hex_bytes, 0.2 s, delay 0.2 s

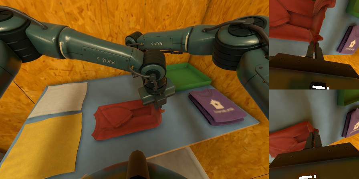R 64 322 415, 30 95 -7, 93 -28 22, 6. L 92 322 278, 23 95 20, 94 -27 22, 6. Base. Camera 1246, 0 65 76, 100 0 0

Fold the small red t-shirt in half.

800800800800800800F59800800800800800800F3A79B9907FD
